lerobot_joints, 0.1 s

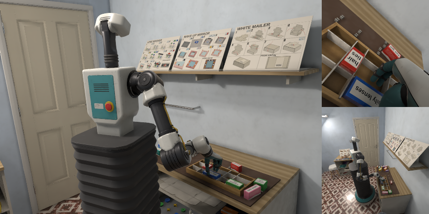R joints -29 27 110 -2 -51 44, 295 -389 65, -2 -2 -100, 91 -41 -1, 48, tips 15 14 125, 24 77 126, 7 76 125, -10 42 57, -22 41 52. Torso joints 460. Base. Camera -876 -661 699, 88 43 -21, 42 -90 -6
{"j1.pos": -28.9, "j2.pos": 27.4, "j3.pos": 109.9, "j4.pos": -2.0, "j5.pos": -51.2, "j6.pos": 44.1, "grip.pos": 50, "thumb_x.pos": 15.0, "thumb_y.pos": 14.0, "thumb_z.pos": 124.9, "index_x.pos": 24.2, "index_y.pos": 77.0, "index_z.pos": 125.7, "middle_x.pos": 6.6, "middle_y.pos": 76.3, "middle_z.pos": 125.4, "ring_x.pos": -9.8, "ring_y.pos": 41.7, "ring_z.pos": 57.3, "little_x.pos": -21.8, "little_y.pos": 41.3, "little_z.pos": 51.8, "t1.pos": 460.0, "forward.pos": 0.0, "left.pos": 0.0, "turn_left.pos": 0.0}

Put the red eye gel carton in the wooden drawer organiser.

{"j1.pos": -23.9, "j2.pos": 30.8, "j3.pos": 108.1, "j4.pos": 1.8, "j5.pos": -54.4, "j6.pos": 45.7, "grip.pos": 55, "thumb_x.pos": 15.0, "thumb_y.pos": 14.1, "thumb_z.pos": 124.9, "index_x.pos": 23.7, "index_y.pos": 79.3, "index_z.pos": 125.7, "middle_x.pos": 6.6, "middle_y.pos": 78.8, "middle_z.pos": 125.4, "ring_x.pos": -9.8, "ring_y.pos": 40.5, "ring_z.pos": 64.6, "little_x.pos": -20.8, "little_y.pos": 39.1, "little_z.pos": 57.0, "t1.pos": 460.1, "forward.pos": 0.0, "left.pos": -0.1, "turn_left.pos": 0.0}
